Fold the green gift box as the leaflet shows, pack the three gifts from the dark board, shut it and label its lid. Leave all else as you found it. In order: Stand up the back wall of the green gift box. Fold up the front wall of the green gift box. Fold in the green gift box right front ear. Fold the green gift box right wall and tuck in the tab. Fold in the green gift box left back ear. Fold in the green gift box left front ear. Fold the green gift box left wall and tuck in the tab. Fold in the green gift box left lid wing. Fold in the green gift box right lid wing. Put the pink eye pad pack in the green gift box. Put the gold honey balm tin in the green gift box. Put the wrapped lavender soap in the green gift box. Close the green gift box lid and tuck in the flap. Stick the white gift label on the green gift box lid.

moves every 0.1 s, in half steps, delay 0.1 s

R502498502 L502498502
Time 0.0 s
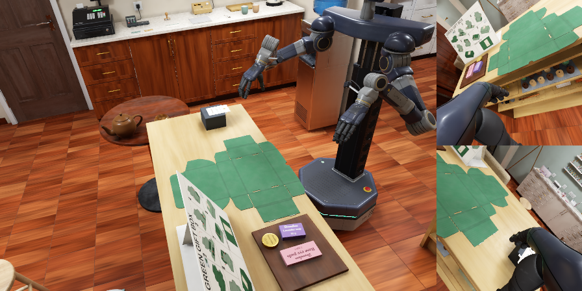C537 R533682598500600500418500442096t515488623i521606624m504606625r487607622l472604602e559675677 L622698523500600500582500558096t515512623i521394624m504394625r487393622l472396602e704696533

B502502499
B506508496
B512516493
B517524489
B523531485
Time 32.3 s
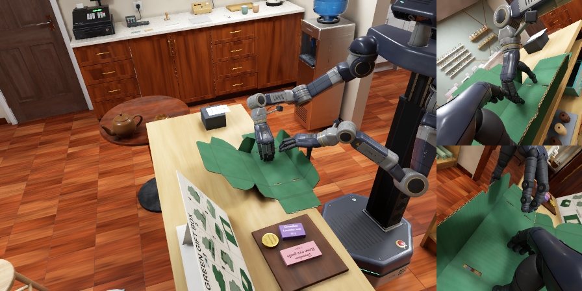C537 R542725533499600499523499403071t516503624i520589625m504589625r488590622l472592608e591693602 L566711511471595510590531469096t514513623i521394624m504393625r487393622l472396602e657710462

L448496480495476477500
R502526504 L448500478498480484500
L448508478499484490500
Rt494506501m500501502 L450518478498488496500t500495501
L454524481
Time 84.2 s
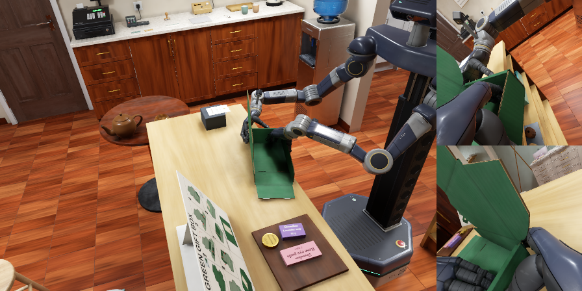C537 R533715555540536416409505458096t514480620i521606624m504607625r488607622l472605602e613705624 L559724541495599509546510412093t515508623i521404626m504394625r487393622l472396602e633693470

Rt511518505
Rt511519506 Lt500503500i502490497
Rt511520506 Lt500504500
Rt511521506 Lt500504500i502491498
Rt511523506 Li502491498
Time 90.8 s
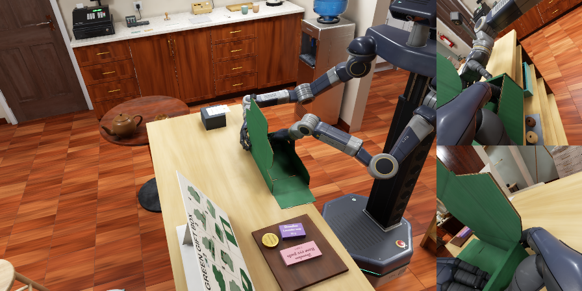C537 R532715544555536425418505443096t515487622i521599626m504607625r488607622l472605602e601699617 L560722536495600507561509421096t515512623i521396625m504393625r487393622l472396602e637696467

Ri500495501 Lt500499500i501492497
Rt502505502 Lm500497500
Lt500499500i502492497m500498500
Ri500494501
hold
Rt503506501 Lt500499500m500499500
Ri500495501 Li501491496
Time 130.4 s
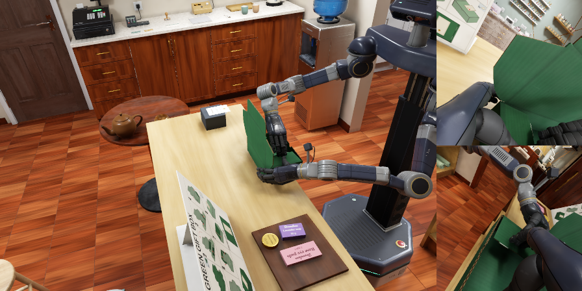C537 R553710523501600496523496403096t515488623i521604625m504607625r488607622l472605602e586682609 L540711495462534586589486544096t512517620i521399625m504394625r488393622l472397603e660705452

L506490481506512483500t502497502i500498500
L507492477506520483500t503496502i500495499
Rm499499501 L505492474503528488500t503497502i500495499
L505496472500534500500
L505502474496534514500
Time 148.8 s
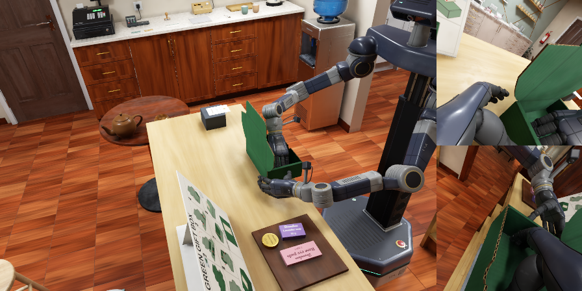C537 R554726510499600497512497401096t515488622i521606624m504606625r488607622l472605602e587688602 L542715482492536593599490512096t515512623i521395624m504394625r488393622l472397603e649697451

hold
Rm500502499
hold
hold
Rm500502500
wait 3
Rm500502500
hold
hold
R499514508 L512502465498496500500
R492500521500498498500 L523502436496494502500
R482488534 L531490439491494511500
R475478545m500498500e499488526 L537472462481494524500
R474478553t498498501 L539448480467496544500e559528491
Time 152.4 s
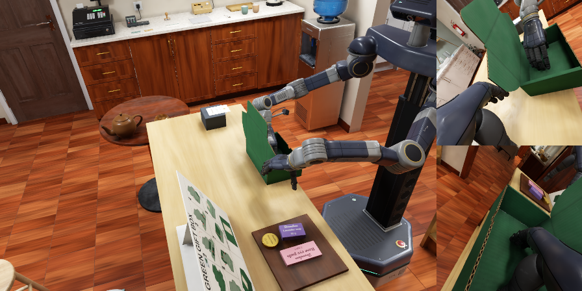C537 R545726526500600497512497401096t515488623i521606624m504607626r488607622l472605602e589687610 L547699462497600503566505425096t515512623i521395624m504394625r488393622l472397603e638667441

R502516502m499498501 L543492527489510491500
L538492535491518491500i501499499
Rt500502500 L532492540493526493500
L517496544496534498500
L501500546500538500500i503495498
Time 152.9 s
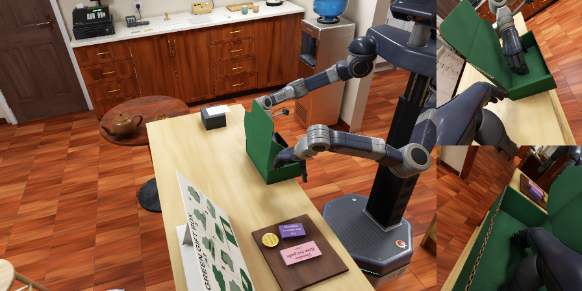C537 R545726526500600496512496401096t515487623i521606624m504607626r488607622l472605602e589687610 L557697469503600495555494417096t515512623i519398625m504394625r488393622l472397603e639667440

Rt500503501 L491504547504534500500i501495498
Rt500504501m498498500 L486506549508526503500m501498500
L484506551508514503500i500496499m501497500e481498524
Rt501505501m498497500 L480504548508506503500
Rt501506501m499497501 L471502541m500499500
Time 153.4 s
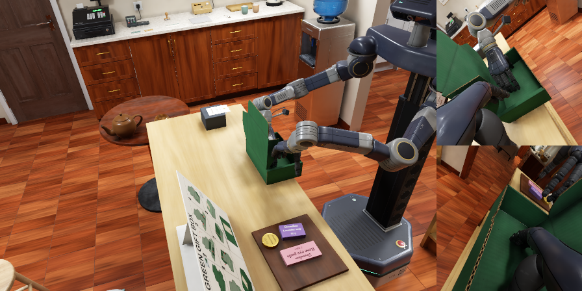C537 R545726526500600497512497401096t515487622i521606624m503607625r488607622l472605602e589687610 L555698482501600498533498405096t515512623i521396625m504393625r488394622l473400604e632666448

Rt501505501 L462502532m500501500
Rm500496502 L460502516l498496498
L468502500l498495497
L482502496l497495497
Rm500495502 Ll497495497
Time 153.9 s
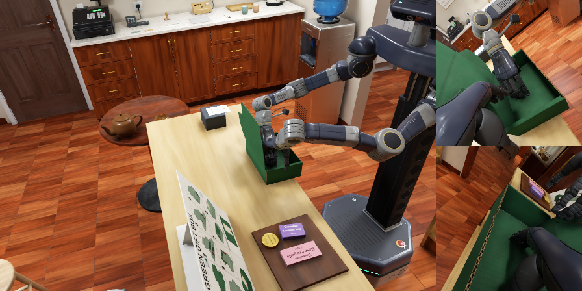C537 R545726527500600497512497401096t515488623i521606624m503608625r488607622l472605602e589687610 L546699488500600500532500405096t515512623i522394624m505394625r488393622l473397603e626662456

Rm500494502
hold
Rm500494502 Ll497496498
hold
Rm500493502
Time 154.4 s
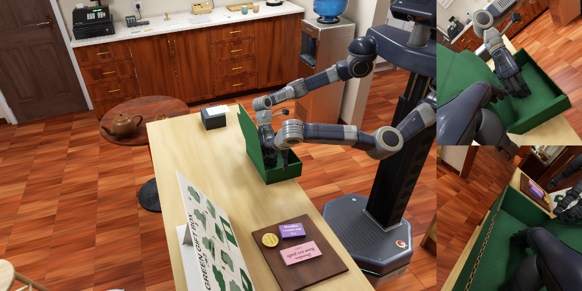C537 R545726527499600497512497401096t515488622i521606624m504608625r488607622l472605602e589687610 L546699487500600500532500405096t515512623i522394624m505394625r488393622l472394601e625662457

Ll497499499
hold
hold
Rm500492502 Ll497500500
Rm500492501
Ll498500501
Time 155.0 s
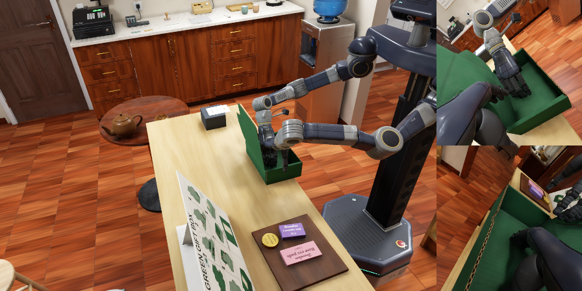C537 R545726527499600497512497401096t515488622i521606624m504608625r488607622l472605602e589687610 L546699487500600500531500405096t515512623i522394624m505394625r488393622l471394601e625662457

Ll498501501
Rt500504501m500492502
hold
Rm501491502 Ll499501501
Ll498499499
Ll498500500
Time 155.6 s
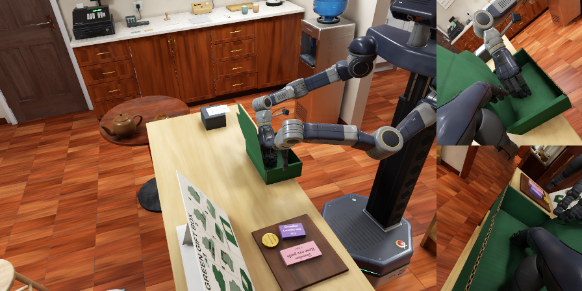C537 R545726526499600497512497401096t515487622i521606624m504607625r488607622l472605602e589687610 L546699487500600500531500405096t515512623i522394624m505394625r488393622l471394601e625662457

Ll499502501
hold
Rm500491502
Ll498499499
hold
Rm500490502
hold
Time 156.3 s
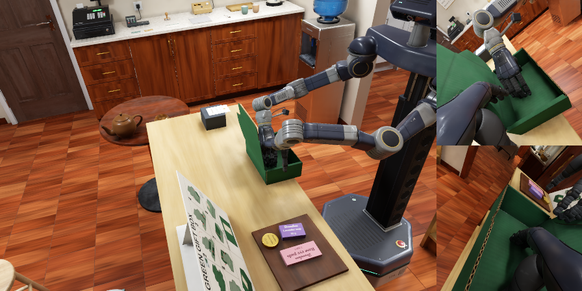C537 R545726526499600497512497401096t515488623i521606624m504607625r488607622l472605602e589687610 L546699487500600500532500405096t515512623i522394624m505394625r488393622l473399604e625662457

Ll498497498
hold
Ll498496498
Rt499504500 L508500499l498496497
Rm501489502 L526498499l498495497
L542496489l498494496
Rt499505501 L547494457496496498500
L546494433492490497500e540504448
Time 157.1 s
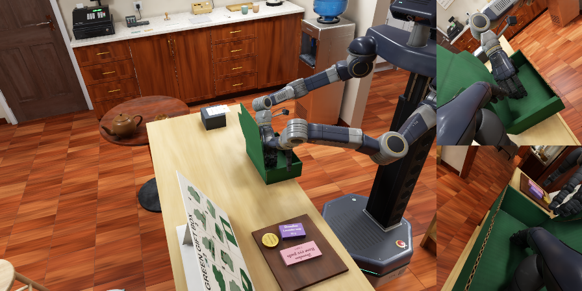C537 R545726526500600497512497401096t515488622i521606624m504607625r488607622l472605602e589687610 L552698485500600499532499405096t515512623i522394624m505394625r488393622l472396602e631666449

L545494425491480495500
R504512502 L551494441494470495500l500499500
R504500500 L564498485500460498500l501500500
R504486500 L574500523502454502500
R504462500t500501501m500492502 L567502550504452504500e568542470
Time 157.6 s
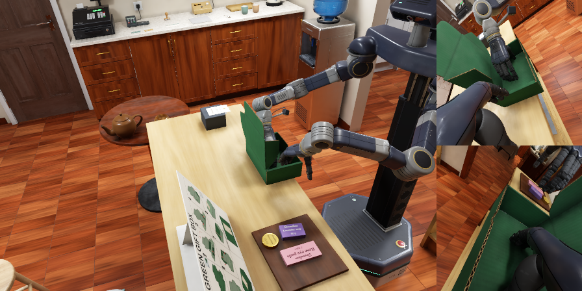C537 R545725526500600498512498401096t515491623i521606624m504601626r488607622l472605602e589687610 L566697472503600495556494417096t515512623i522394624m505394625r488393622l472395602e649674435

R506436499500502500500t500497500m500503500 L551504568506454505500
R507412505500502500500t501496500m499508499 L518508589506460503500
R508394515500504500500m500509498e481450512 L480512606506468503500l500501500
R504408539500506500500 L447514609504478502500
R499444564500510500500 L428512596502488504500
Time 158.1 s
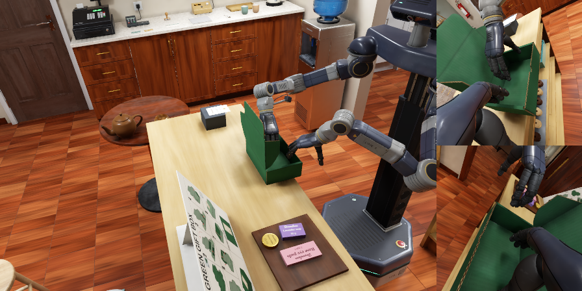C537 R546706527500600498510498400096t515488623i521606624m504604626r488607622l472605602e585679612 L572699491500600500581499442096t515512623i522394624m504394625r488393622l472395602e651679436

R487470593498514498500 L425516574502494504500l500501501
R474480618496518498500e532504568 L430522550e448488546
R460488622494520499500e533502562 L447536524500498502500
R447496611494520501500e527500545 L469554506l500499500
R440502600494520501500e519498530 L486568496
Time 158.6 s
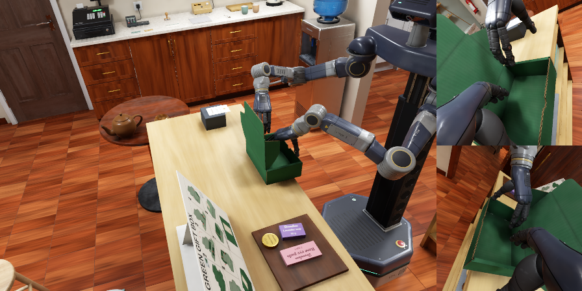C537 R540697553500600495495495400096t515488623i521606624m504606625r488607622l472605602e592678628 L554705510499600500585501447096t515512623i522394624m505394625r488393622l472397603e635677449

R434506597494520501500e512494521 L494574495
R430508585496516500500 L498566496
R428506568498510500500 L502554498
R420504527 L502542498
R415502484 L502532498
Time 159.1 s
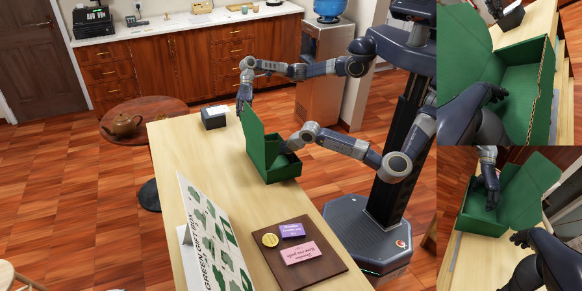C537 R520699579499599489480489403096t515488623i521606624m504606625r488607622l472605602e591673629 L552724510498600500585502447096t515512623i522394624m505394625r488393622l473397603e638686452

R435500454 L504520496
R464498444502498502500 Lm499499500
R490498445504496502500 Lm499499500
R512498447504494502500e494498485 L504518498
R524496463504494500500 Lm499498501
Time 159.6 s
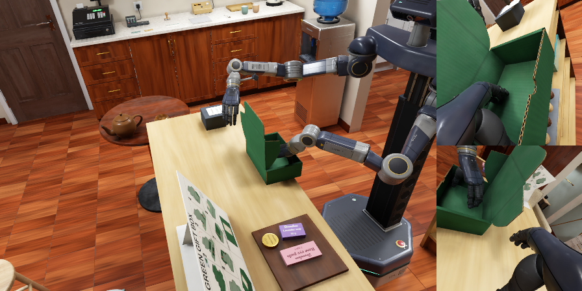C537 R508699568499600491482491402096t515488623i521606624m504606625r488607622l472605602e583666616 L551726510497600501585503447096t515513622i522394624m504395624r488393622l473397603e639686452

R532496486504496500500 Lt500498500
R538498502506496499500
R543496507510494499500 L504518496
R548494505512494497500i500499500 Lt501497501m499498501
R552492502514492498500 Lt501496501
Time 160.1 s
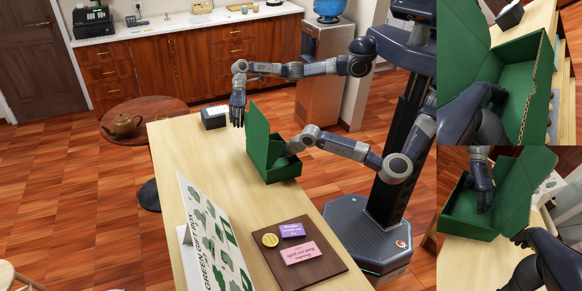C537 R518698566499600497487497401096t515488623i521606624m504606625r488607622l472605602e586669622 L551725510497600501585503447096t515513622i522394624m504394625r488393622l473397603e639686452

R553492496514484498500 Lt501495502m499497501
R552492488510476499500 Lt501494502
R541496477506468499500i503500500e493490491 Lt501494502
R528500465502462498500e483486474 Lt501495501
R519502458498464500500i503500500e482494466 Lt501496500
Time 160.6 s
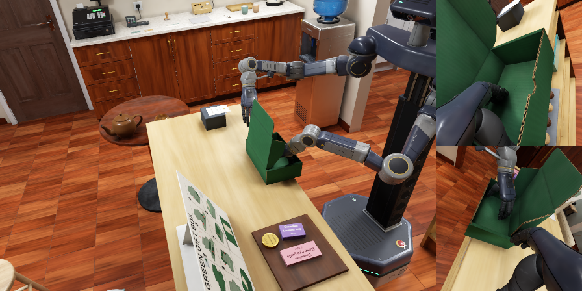C537 R529697564499600507503507400096t515488623i520604624m504606625r488607622l472605602e587669624 L552725510497600501585504447096t515512623i522394624m504394625r488393622l473397603e639687452

R518506452492472499500i500501501e486502468
R516506449490482497500
R512504449492492497500i499501500m500502499 Lt501495502
R502502448494498499500l500501500
R490502448 L504520498500500496500
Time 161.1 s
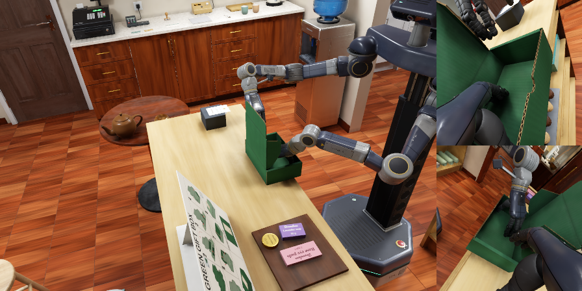C537 R534698551500600501525501403096t515488623i521606624m504607625r488607622l473602604e583670615 L551725510497600501585503447096t515512622i522394624m503393625r488393622l473397603e639687452

R478502461l499502499 L504520498t501495501
R473502475m500499500l498504498 Lt501497500
R479502488l497505497
Rl497505497
hold
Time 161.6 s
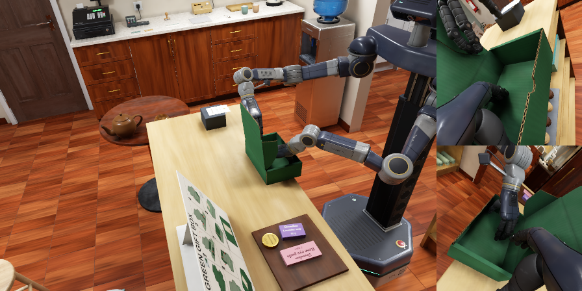C537 R529699543500600500525500403096t515488623i521606624m504606625r488607622l473603603e580667608 L552725509497600501585503447096t516511623i522394624m503392625r488393622l473397603e639686452

Rl497504498 Lm500500501
Lt500497501
Rl497504498
Lm501500500
hold
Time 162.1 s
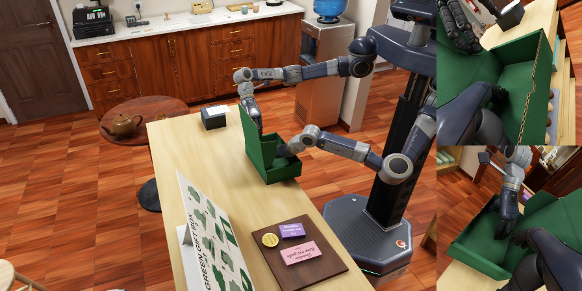C537 R529699544500600500525500403096t515488623i521606624m504606625r488607622l472606601e580667608 L551725509497600501585503448096t516512622i522394624m504393625r488393622l473397603e639687452

hold
Rl497501500
Lm501500501
Lt500496501
Rl498500500
Lt499496501m501501501
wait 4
Rl499500500
Lm501502501
hold
hold
Rl499499500
hold
Rl499500500
Rl499497502
Rl499496502
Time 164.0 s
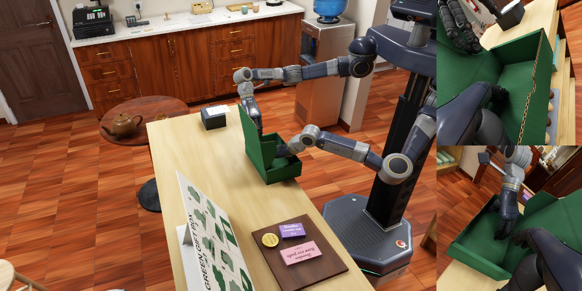C537 R529698543500600500525500403096t515488623i521606624m504606625r488607622l472605601e580667608 L551725509497600501585503448096t516511623i522394624m504393625r488393622l473397603e639686452

Rl499498501 Lt498496500
Rl499498501 Lm502503502
R504500502l499498501
R519498512l500497502
R529498529l500496502
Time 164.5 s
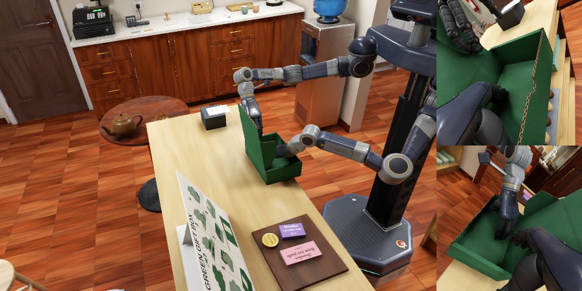C537 R530698544500600500525500403096t515488623i521606624m504606625r488607622l472601603e581668610 L551725509497600501585503448096t516511622i522394624m504393626r488393622l473397603e639687452

R518496556504502500500l500495502e515504546 Lm501504501
R501496575508506501500l500495502e515492548
R492494584510516501500l500501500
R498492586508528501500l500506498 Lm501504501
R527492596502536500500l500508497
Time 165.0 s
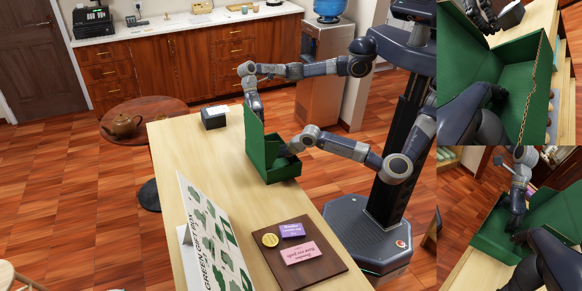C537 R532697562499600506516506401096t515488623i521606624m504606625r488607622l472597605e587669624 L551725509497600501585503448096t516512622i522394624m504393625r488393622l473397603e639687452

R556492605494542499500 L504516500m501504501
R572492605488548501500l500502499e603554598 L502506502498500498500t497496501
R572490589486552500500e609552581 L497496508
R555486547486552502500 L488494521500500498500
R540480501488554503500 L478494530500500498500t501501501
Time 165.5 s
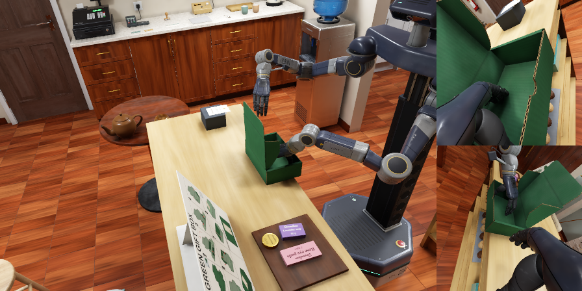C537 R546695586499600499477499403096t515488623i521606624m504606625r488607622l472604603e609681644 L551725510497600501585503448096t513509623i522394624m504396626r488393622l473397603e638686452

R545476459487556505500 L475496523t502503500m499499500
R556474434487558507500 L472496513t502503500m499497499
R559474428489550509500e517518496 L464496500
R550478437491538507500e498506496 L455498491
R528488463494522503500e493500495 L450498482l499498499
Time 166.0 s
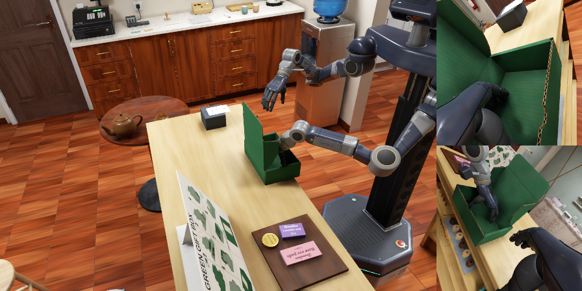C537 R560688574488599490431484430096t515488623i521606624m504606625r488607622l472604602e620690646 L541724515499600501585501448096t515512623i522394624m504394625r488393622l473397603e629681461

R510496487 L450500478
L454498479
L470498480
L500494484
L526486487
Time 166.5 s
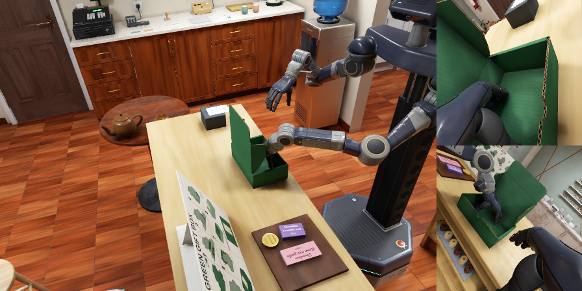C537 R562688571487598488426482435096t515488623i521606624m504606625r488607622l472604602e620690646 L530724510499600501585501448096t515512623i522394624m504394625r487393622l472395602e625677466

L533470490e516498464
L529448491e510484467
L523414491e501468474
L523394491e501458474
L539412492500496500500
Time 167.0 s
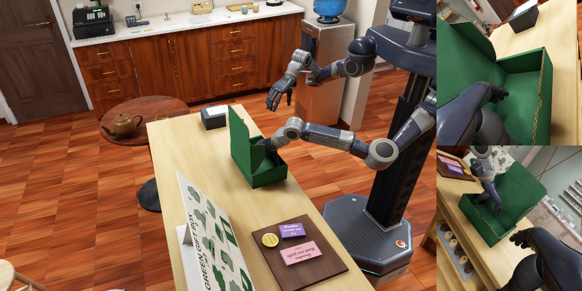C537 R562688571487598488427483434096t515488623i521606624m504606625r488607622l472604602e620690646 L537709507498600501586502448096t515512623i522394624m504394625r488393622l472395602e628672457

L561442495502492502500
L589464496504484504500
L609472498504478504500
R504498498 L612478489504476504500e561524447
L605482476504476504500e562518449
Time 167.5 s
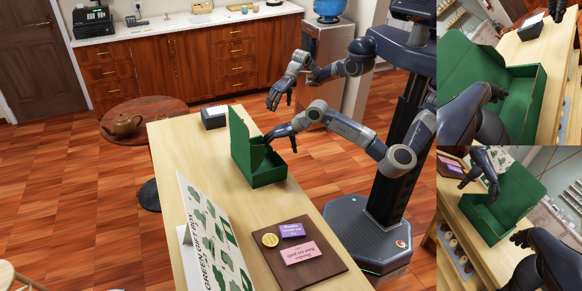C537 R562688571487598488427483434096t515488623i521606624m504606625r488607622l472604602e620690646 L558696506494600502592507460096t515512623i522394624m504394625r488393622l472395602e640676443

L588484454502478504500
L574486432502480504500
L572486416502480504500
L579486404502482502500e597520459
L584488397502482502500e611518464
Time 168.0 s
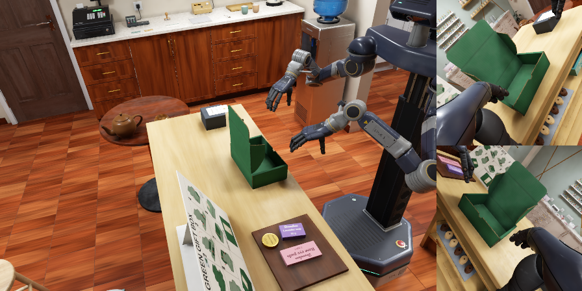C537 R562688571487598488426483434096t515488623i521606624m504606625r488607622l472604602e620690646 L580692489487599502597513480096t515512623i522394624m504394625r488393622l472395602e662682430

L585488393500482504500e617522477
L585488393500482502500e618526489
L582490397500484502500e613524501
L574492404500486502500e604522510
L566494413500488502500e588520518
